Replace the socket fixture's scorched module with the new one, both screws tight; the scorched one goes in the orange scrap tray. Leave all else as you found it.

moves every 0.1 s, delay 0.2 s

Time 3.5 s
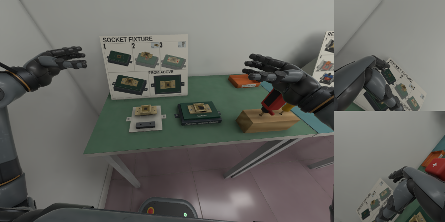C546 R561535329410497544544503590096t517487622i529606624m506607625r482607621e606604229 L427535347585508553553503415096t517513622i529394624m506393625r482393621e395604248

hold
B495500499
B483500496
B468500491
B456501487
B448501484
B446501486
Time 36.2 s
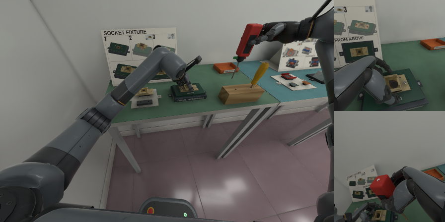C546 R582531379410544499501503600036t519519624i526571625m506571624r485571621e612557282 L528583380554584510528493404043t517495624i527416625m506457575r487460567e436576311

L500501499
hold
Li500503500
Lt500499500
Li500504500
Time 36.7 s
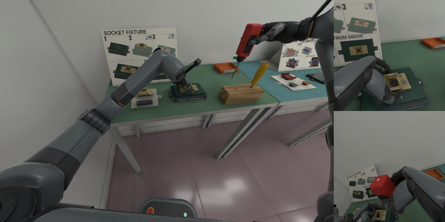C546 R582531379410544499501503600036t519519624i526571625m506571624r485571621e612557282 L528585380554584510528493404041t517493624i527414625m506456575r487459566e435577311

Li500504500
Lt500498500i500504500
Li500505500
Lt500498500i500505500
Lt500498500i500501500
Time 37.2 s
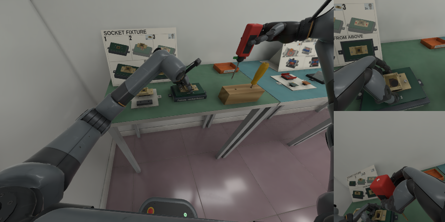C546 R582531379410544499501503600036t519519624i526571625m506571624r485571621e612557282 L528585380554584510528493404036t517491624i526421625m506456575r487459567e435577311

Lt500497500
hold
Lt500496500
Lt500496500
Lt500496500
Lt500500499
Lt500495499i499507499m500501499r500500499
Lt501489499i499513498m500500497r500500497
Lt501484498i499517497
L500496499m500500497r500500497
L500494499t501484497i498517496m500500497r500500497
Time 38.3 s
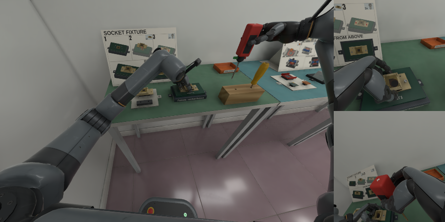C546 R582531379410544499501503600036t519519624i526571625m506571624r485571621e612557282 L528585380554584510528493404029t517485623i526423625m506456573r487459565e435577311

L500492499m500500497r500500497
L499492499m500500497r500500497
Lt503484498m500500497r500500497
hold
Lm500500497r500499498
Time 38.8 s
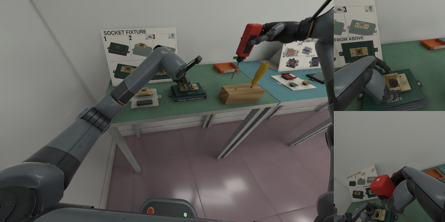C546 R582531379410544499501503600036t519519624i526571625m506571624r485571621e612557282 L528582380554584510528493404028t515484623i526424625m506456568r487459560e435576311

hold
hold
Lt504483498m500499498r500499499
hold
L500498499
hold
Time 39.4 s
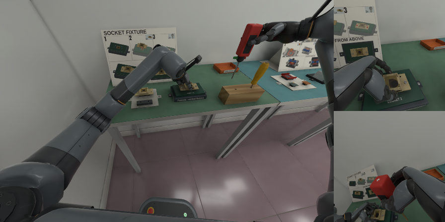C546 R582531379410544499501503600036t519519624i526571625m506571624r485571621e612557282 L528582380554584510528493404028t516485623i526425625m506455564r487458557e435575311

hold
hold
L497492498
L493485497500499500500e498498500
L481489492500497500500
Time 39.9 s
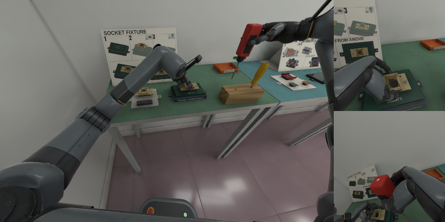C546 R582531379410544499501503600036t519519624i526571625m506571624r485571621e612557282 L528582380554584510528493404028t516485624i526425625m506455563r486457557e435575312

L468497485500495500500
L457500482500493499500
L452500480499492499500e464511484
L451501479499492500500e465510481
L452501479499492500500e464507479
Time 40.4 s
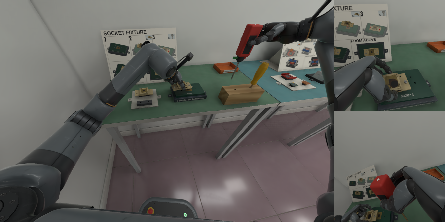C546 R582531379410544499501503600036t519519624i526571625m506571624r485571621e612557282 L515578375554583514535493407028t516485624i526425625m506455563r486457557e425577308

L451501478499492500500e464505477
L451501479499492500500e465504475
L453501480499492500500e468502474
L457502482499493501500e471501473
L467503486499494501500
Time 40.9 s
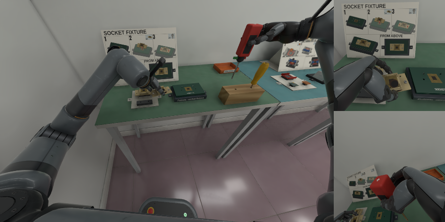C546 R582531379410544499501503600036t519519624i526571625m506571624r485571621e612557282 L488579364552583522549492413028t516485624i526425625m506455563r486457557e405581296

Rr500494498 L478506490499496500500
L488511494
L495513498
L498508500
hold
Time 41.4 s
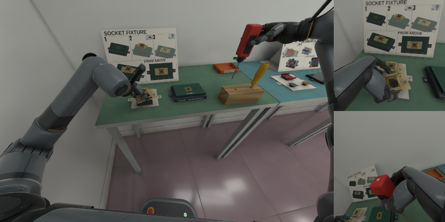C546 R582531379410544499501503600036t519519624i526571625m506571624r485570621e612557282 L472582357549583525557491418028t516485624i526425625m506455563r486457557e394583284

L500500499
L500500499500499500500
hold
hold
Rt503535489r500496499 L500501500
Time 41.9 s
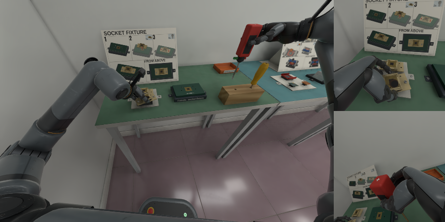C546 R582531379410544499501503600036t519519624i526571625m506571624r485570621e612557282 L472585357549583526558491419028t516485624i526425625m506455563r486457557e394583283

L499504501501500500500
L499505501
L500505500
L500505500
L500505500t504483497
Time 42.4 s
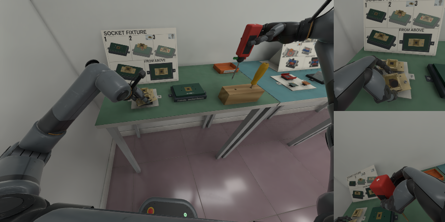C546 R582531379410544499501503600036t519519624i526571625m506571624r485570621e612557282 L472586358549583526558492419028t516485624i526425625m506455563r486457557e393584282

L499505500
L499505499e501505497
hold
hold
hold
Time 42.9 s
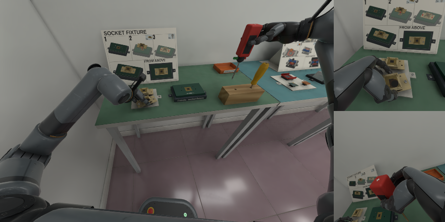C546 R582531379410544499501503600036t519519624i526571625m506571624r485570621e612557282 L472589358549583526558492419028t517485624i526425625m506455563r486457557e393585281

L500500500t501491499i499508499
Lt501500500i500501500
Lt500501500i500499500
Lt500501500i500499500
Lt500502500i500498500
Lt500502500i500497500
Lt500508500i501492500m500501504r500501504
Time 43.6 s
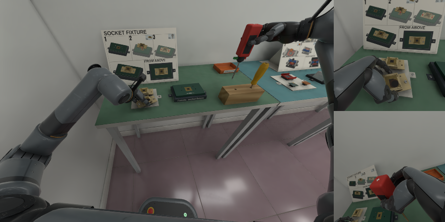C546 R582531379410544499501503600036t519519624i526571625m506571624r485570621e612557282 L472589358549583526558492419032t517487624i526423625m506455563r486457557e393585281

Li501492500m500502507r500502506
Lt500505500m500502507r500502507
Lm500500506r500501505
Lm500499505r500500504
hold
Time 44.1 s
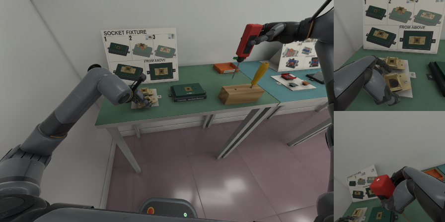C546 R582531379410544499501503600036t519519624i526571625m506571624r485570621e612557282 L472589358549583526558492419043t517495624i527414625m506457570r487460564e393585281

L500495499
L500486499m500500501
L499479502501501501500
L498476507500503501500
L495481516500507500500
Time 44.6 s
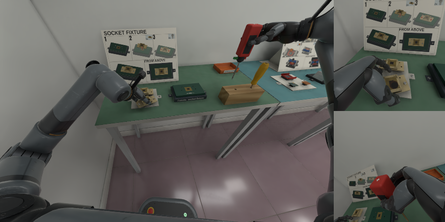C546 R582531379410544499501503600036t519519624i526571625m506571624r485570621e612557282 L472586358549583526557492419044t517495624i527413625m506456575r487460566e394584282

L492492528500513500500e501499503
L490500534500516500500e503502502
L490501535501516499500e504501504
L491503529501513499500e504501504
L494506520500509500500
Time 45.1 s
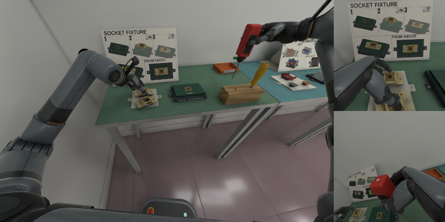C546 R582531379410544499501503600036t519519624i526571625m506571624r485570621e612557282 L468580371552584516540492409044t517495624i527413625m506456575r487459566e395581286

L497505511501505500500
hold
hold
L500500499
hold
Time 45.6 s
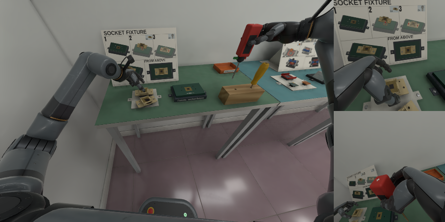C546 R582531379410544499501503600036t519519624i526571625m506571624r485570621e612557282 L466582378554583510528493404044t517495624i527413625m506456575r487459566e396581288

hold
hold
L499504499i500502500
L499509499t500494500i499507500m500500499r500500499
L499510499t500499500i500502500m500501500r500501500
L499510499499500500500i500498500m500500501
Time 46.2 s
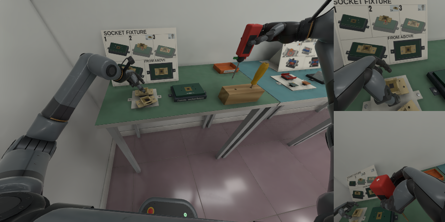C546 R582531379410544499501503600036t519519624i526571625m506571624r485570621e612557282 L466583378554583510529493404043t517495624i527415625m506456575r487459566e396582287

L499509499m500500501r500500501
L500508499
L500507499
L500507499
L500505500
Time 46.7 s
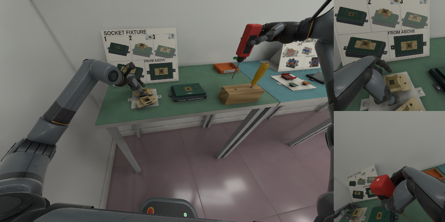C546 R582531379410544499501503600036t519519624i526571625m506571624r485570621e612557282 L466588378554583510529492404042t517494624i527414625m506456575r487460567e396583285

hold
hold
L500499499t500498500i500503500
Lt500496500i500505500
Li500505500
Lt500497500i500505500
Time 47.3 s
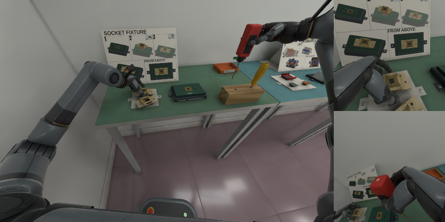C546 R582531379410544499501503600036t519519624i526571625m506571624r485570621e612557282 L466590378554583510529492404041t517494624i527415625m506456575r487460567e396584285

Lt500497500i500505500
Li500505500
Lt500497500i500505500
Lt500497500i500505500
Lt500499500i500501500
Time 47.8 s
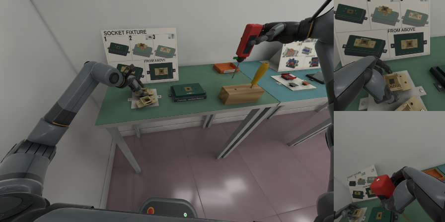C546 R582531379410544499501503600036t519519624i526571625m506571624r485570621e612557282 L466590378554583510529492404032t517489624i526423625m506456575r487460567e396584285

Rt502535489 Lt500494500i499506499m500500498r500500499
Lt501487499i499512498m500500497r500500497
Lt501484498i499515497m500500497
Lm500500497r500500497
Lt502483498i499517496m500500497r500500497
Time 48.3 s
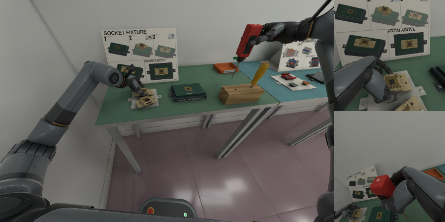C546 R582531379410544499501503600036t518519624i526571625m506571624r485571621e612557282 L466590378554583510529492404029t516487624i526426625m506456573r487460565e396584285

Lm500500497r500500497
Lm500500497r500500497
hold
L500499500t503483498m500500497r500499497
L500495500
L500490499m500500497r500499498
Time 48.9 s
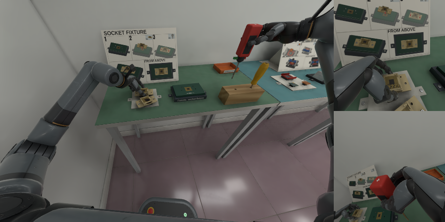C546 R582531379410544499501503600036t518519624i526571625m506571624r485571621e612557282 L466590378554583510529492404029t516486624i526426625m506456568r487460560e396584285

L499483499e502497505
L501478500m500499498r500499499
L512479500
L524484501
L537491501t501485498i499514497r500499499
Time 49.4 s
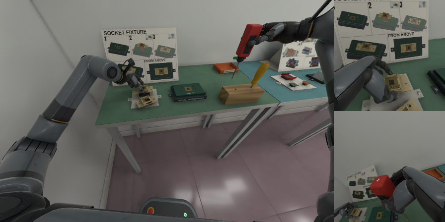C546 R582531379410544499501503600036t518519624i526571625m506571624r485571621e612557282 L466583378554583510529492404029t516486624i526426625m506456564r487458557e396582287

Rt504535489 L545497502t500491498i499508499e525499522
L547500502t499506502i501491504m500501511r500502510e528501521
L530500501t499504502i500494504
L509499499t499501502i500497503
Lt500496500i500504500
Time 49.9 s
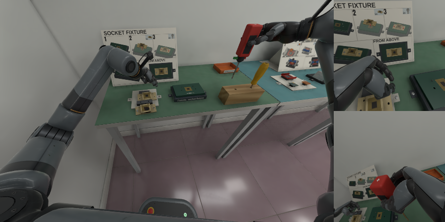C546 R582531379410544499501503600036t518519624i526571625m506571624r485571621e612557282 L486579379554583509528492404001t518467622i524444622m506456566r487458559e407580298

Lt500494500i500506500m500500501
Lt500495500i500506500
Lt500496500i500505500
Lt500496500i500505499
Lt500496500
